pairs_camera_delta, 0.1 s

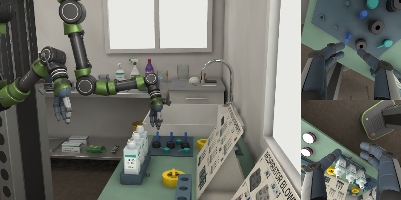R -324 68 1219, 2 98 21, -57 -16 80, 41, tips 0 -30 145, 12 29 147, -12 28 146. L 33 133 1704, 0 97 25, 36 23 -90, 28, tips 0 23 146, 12 -22 147, -12 -22 147. Base. Camera 592, -2 -98 -20

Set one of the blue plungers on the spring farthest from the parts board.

R: position x=+0 y=+0 z=+0 grip=-1 thumb thumb_x=+0 thumb_y=+0 thumb_z=+0 index index_x=+0 index_y=+0 index_z=+0 middle middle_x=+0 middle_y=+0 middle_z=+0 | L: position x=+5 y=+4 z=+16 rotation rx=+0.3 ry=+0.4 rz=-0.1 grip=+1 thumb thumb_x=+0 thumb_y=+1 thumb_z=+0 index index_x=+0 index_y=+0 index_z=+0 middle middle_x=+0 middle_y=+0 middle_z=+0 | base forward=+0 left=+0 turn_left=+0.0
